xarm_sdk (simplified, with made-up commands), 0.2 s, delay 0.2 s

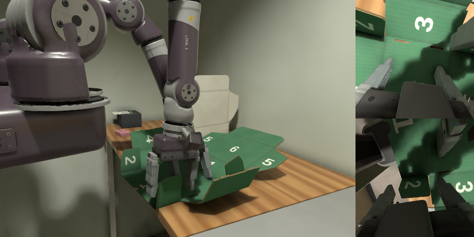R 288 -149 49, -11 2 -99, 99 -12 -11, 94. L 407 -96 19, -5 -42 -91, -99 12 0, 94. Base. Camera -42 -577 323, 62 76 -20, 78 -63 1
right.set_servo_cartesian([287.7, -149.2, 49.2, -173.6, -0.1, 83.2])
right.set_gripper_position(848)
left.set_servo_cartesian([406.9, -96.4, 19.3, 180.0, -25.0, -96.6])
left.set_gripper_position(848)
base.move(0.0, 0.0, 0.0)

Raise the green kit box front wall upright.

right.set_servo_cartesian([294.8, -149.9, 46.9, -173.3, -0.1, 83.4])
right.set_gripper_position(850)
left.set_servo_cartesian([404.0, -95.3, 5.5, 179.3, -24.5, -96.3])
left.set_gripper_position(850)
base.move(0.1, 0.0, 0.0)
